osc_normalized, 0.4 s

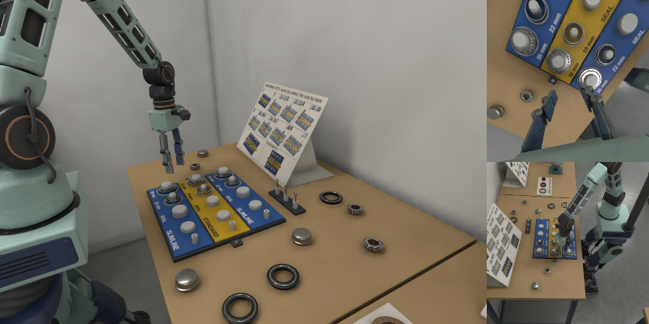R 352 280 69, 0 0 -100, -71 -70 0, 55. Base. Camera 188 -591 435, 39 83 -40, 89 -45 -6

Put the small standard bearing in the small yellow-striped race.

[0.400, 0.409, -0.037, 0.000, 0.000, 0.000, 0.21, 0.000, 0.000, 0.000]
